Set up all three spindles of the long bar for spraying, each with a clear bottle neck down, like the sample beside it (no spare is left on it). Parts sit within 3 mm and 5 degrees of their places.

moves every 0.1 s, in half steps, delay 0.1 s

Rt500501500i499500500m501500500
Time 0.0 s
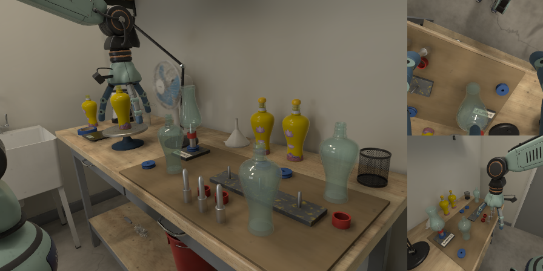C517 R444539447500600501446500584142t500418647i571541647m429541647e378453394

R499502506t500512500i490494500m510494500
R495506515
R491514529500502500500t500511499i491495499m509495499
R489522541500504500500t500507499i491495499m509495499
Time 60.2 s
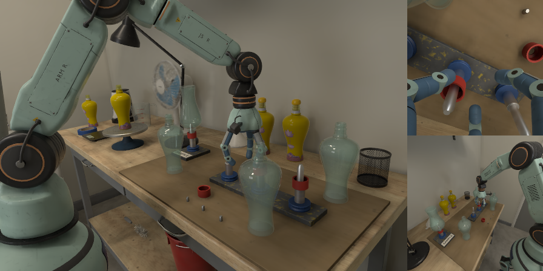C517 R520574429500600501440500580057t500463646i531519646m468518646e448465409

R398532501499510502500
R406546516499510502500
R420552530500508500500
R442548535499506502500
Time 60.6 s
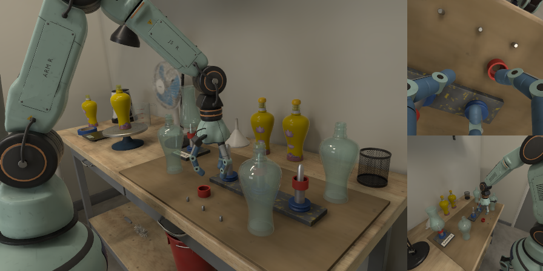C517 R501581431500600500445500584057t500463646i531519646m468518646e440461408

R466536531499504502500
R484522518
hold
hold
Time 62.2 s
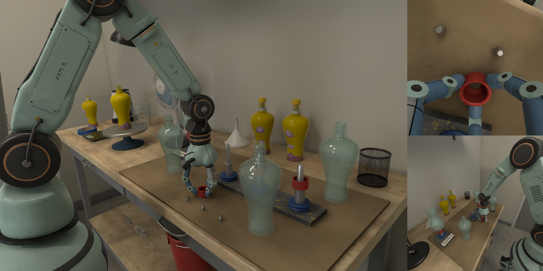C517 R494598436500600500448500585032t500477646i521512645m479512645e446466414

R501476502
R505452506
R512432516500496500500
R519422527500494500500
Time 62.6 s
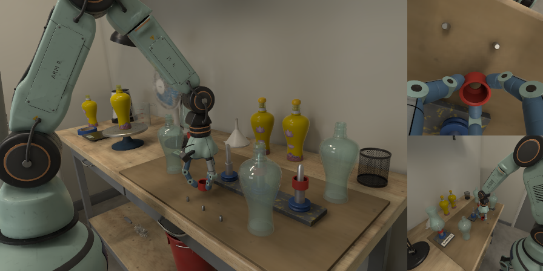C517 R496588438500600500447500585032t500477646i521512645m479512645e441463412

R528418533500492500500
R531418534500490500500
R535420536500490500500
R540426535500492500500
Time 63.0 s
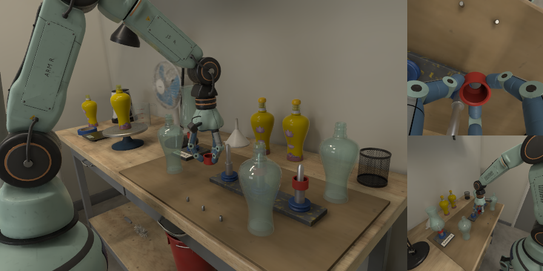C517 R502570445500600500442500581032t500477646i521512645m479512645e437461411

R549436538500492500500
R555448539500492500500
R548466535
R534484527
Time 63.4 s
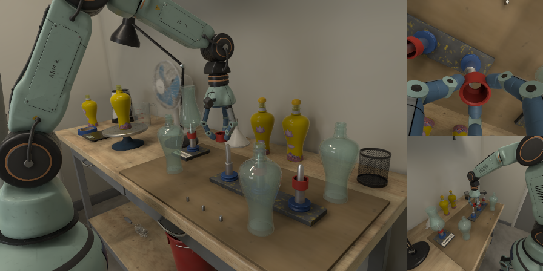C517 R512559452500600500438500578032t500477646i521512645m479512645e440463413

R517496513
hold
R500500500
hold
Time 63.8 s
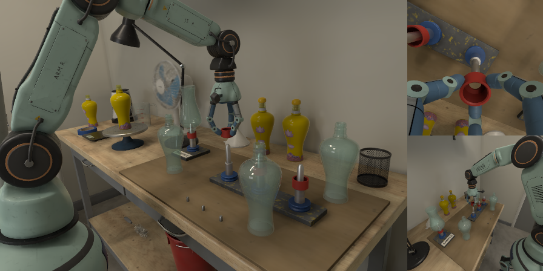C517 R515558455500600500438500578032t500477646i521512645m479512645e443465415

R500504500
R500518500
R500532500
R500536500
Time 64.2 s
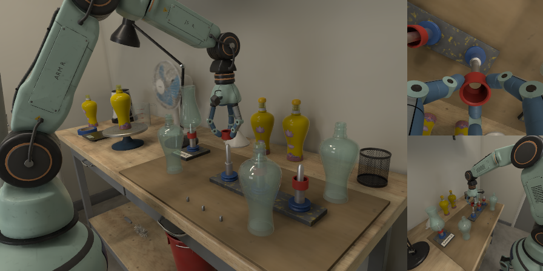C517 R515562455500600500438500578032t500477646i521512645m479512645e444465416

R500532500
R500538500
R500548500
R501556502
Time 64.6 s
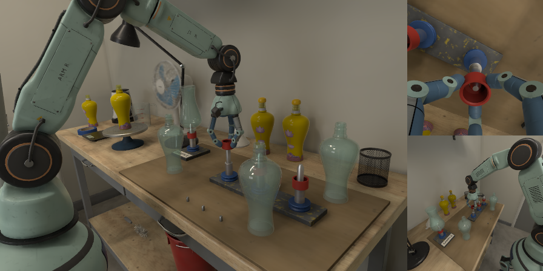C517 R515571455500600500438500578032t500477646i521512645m479512645e447467418

R501556502
R500544500
R500524500t500513494i483491492m516490492
R500510500t500505498i494497498m506496498
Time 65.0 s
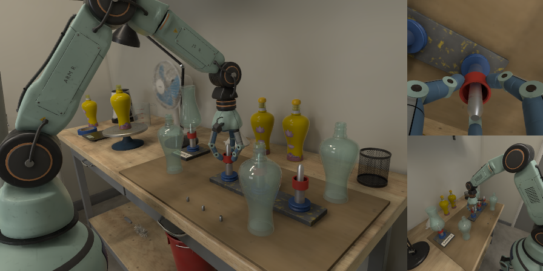C517 R515580455500600500438500578032t500476646i521511646m479512645e451470420

R500504500t500499500i501501500m499500500
Rt500497500i503502500m497502500
Rt500495500i504502500m496503500
Rt500491500i507505500m492505500
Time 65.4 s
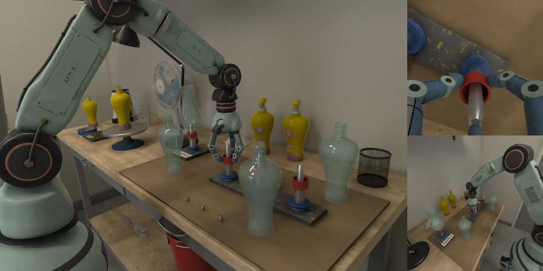C517 R515581455500600500438500578038t500473646i524513646m476514646e451470420

Rt500492501i506504501m494503501
Rt500495501
hold
hold
R500478500t500488500i511506500m490506500
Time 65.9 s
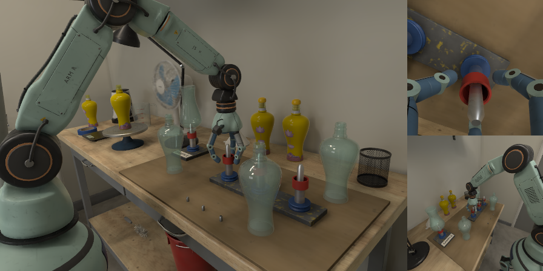C517 R515581455500600500438500578052t500466647i529517647m470517646e451470420

R501454502502500499500t500476500i521512500m479512500
R506440514509502492500t500469500i527516500m473516500
R510436530517506486500
R498440554530516484500
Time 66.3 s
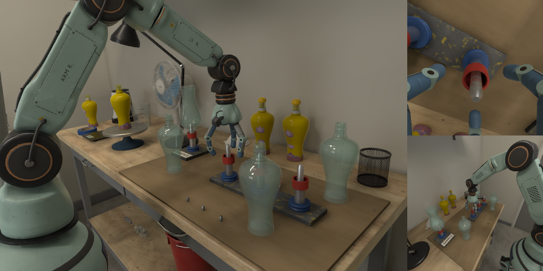C517 R516571457504600505439499579102t500440647i551529647m449529647e445466417

R486446573543526482500
R486462581551538484500
R494478582554550487500
R513500567549560490500
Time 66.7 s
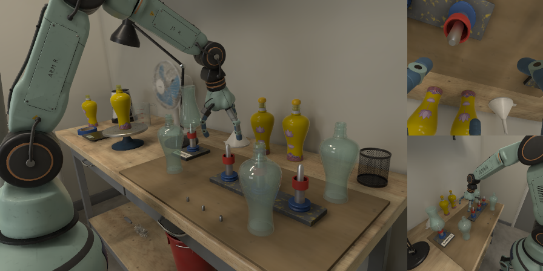C517 R515560474521592533457479588118t500433647i557533647m442533647e435461413

R530516545542568492500
R547528531538570493500
R558532522538570493500
R570528519542568492500
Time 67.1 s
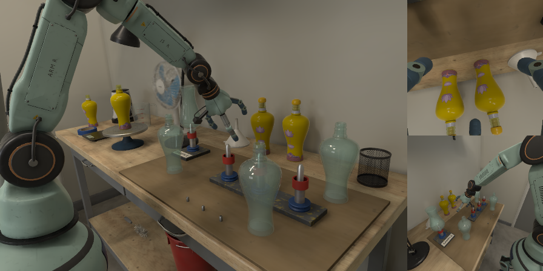C517 R523563484546578542500452588118t500433647i558534647m442533647e438463417

R577520521547566489500
R582512518550562486500
R586506513553558483500
R589500497552556480500
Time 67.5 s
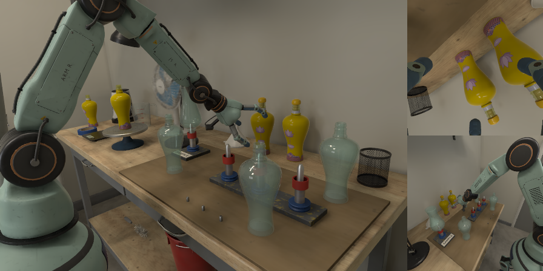C517 R541566487572558538531424558118t500433647i558534647m442533647e447470425

R591498481551558478500
R585498459545562476500
R579500440539564476500
R567500424533564472500
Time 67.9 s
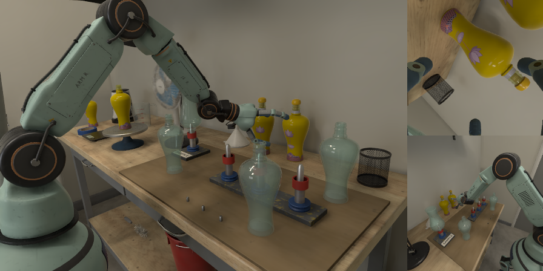C517 R560564480592534518532406512118t500433647i558534647m442533647e456481433

R555500414530566471500
R540504408528568471500
R525506403526568470500
R508510402521568471500
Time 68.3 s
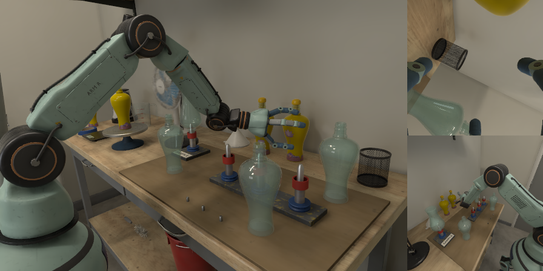C517 R571564460596515477510403480118t500433647i558534647m442533647e464493439

R498516403519570470500
R496526415520570468500
R500534437517562470500
R513538462516544475500
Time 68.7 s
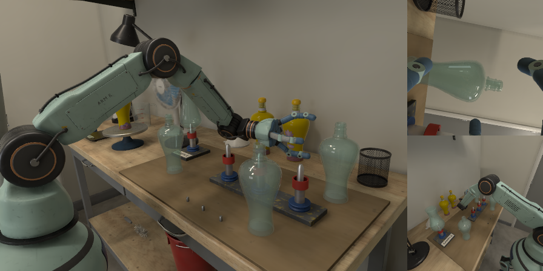C517 R570567440575503434475409468118t500433647i558534647m442533647e472510443

R524532484511524483500
R518518495507510490500
hold
hold
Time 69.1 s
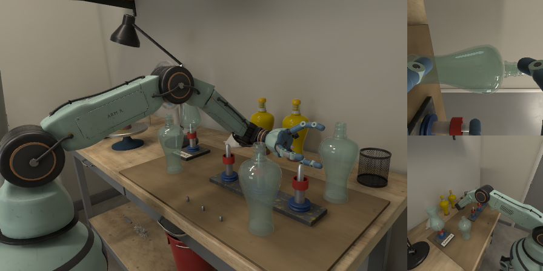C517 R574572436563500423460415467118t500433647i558534647m442533647e476520444

hold
R516498480498500501500
R533498460
R542500450
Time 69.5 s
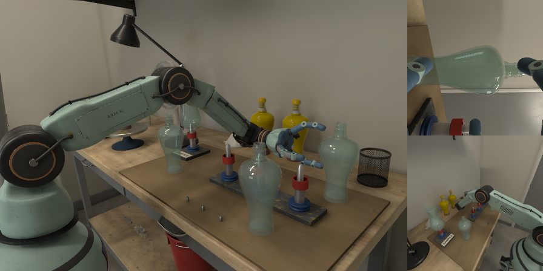C517 R576572433563500423460414468118t500433647i558534647m442533647e478521442

R540500451t500506500i496497500m504497500
R533500460
R524498470m504497500
R513500483t500498500i496498500m505498500
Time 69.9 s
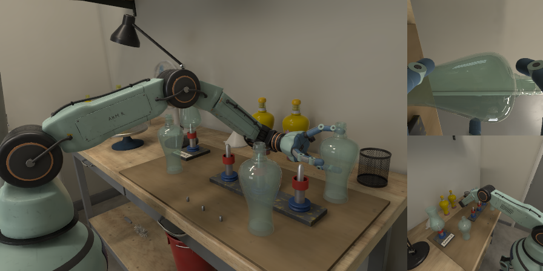C517 R584572424563500423460414468110t500437647i555531647m445531647e482522437

R507500492t500498500i499500500m502500500
R503500497t500506501i491495501m509495501
Rt500519500i478487499m522487499
Rt500521499i475485497m525485497
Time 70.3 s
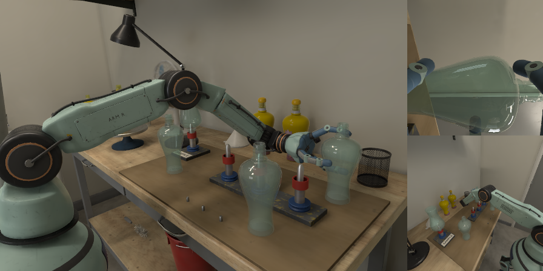C517 R585572422563500423460414468103t500438647i550529647m450529647e482522436

Rt500527497i468481493m534480493
Ri467482492m535480492
Ri467483493m536480492
hold
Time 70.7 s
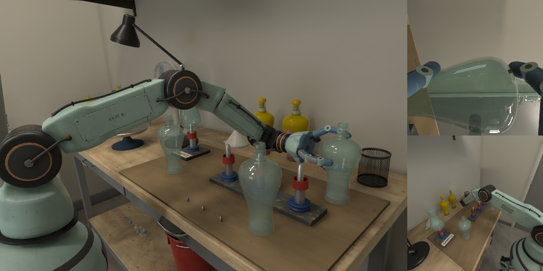C517 R585571422563500423460414467095t500444647i547526647m451529647e482522436

Ri467484493m536479492
Rt500521498i466485493
R499500502
R499474502497500503500i465486493
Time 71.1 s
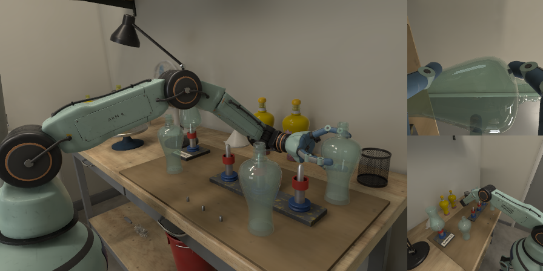C517 R585571422563500423460414467095t500445647i548526647m451530647e482522436

R496444505494498507500
R487418515479494523500i468493493m536483493
R475412526463490541500
R467426528451488552500i467494493
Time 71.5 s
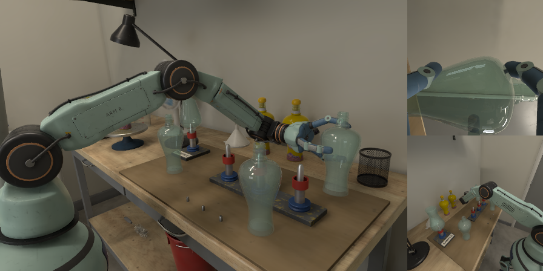C517 R583559424566500425472407476093t500445647i545522647m449527647e477509436

R461446526445486557500
R455460524443486556500
R450466520442486554500
R445474517441486551500t500520498i467495493
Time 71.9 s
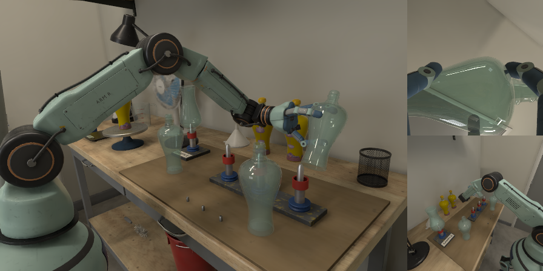C517 R576549430573500432509401510093t500445647i545523647m449527647e471497435

R442478514439486551500
R439484509435488549500
R438486506436488548500
R436490506434486545500t500518499i466495493m537484493
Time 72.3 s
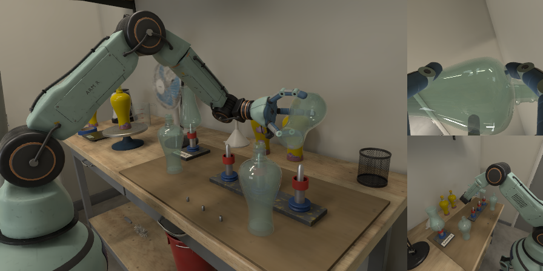C517 R564544433580500440540426554093t500445647i545524647m449527647e461485433

R432490505433486543500
R433494501434488541500
R433494501432488540500
R433496501430486538500
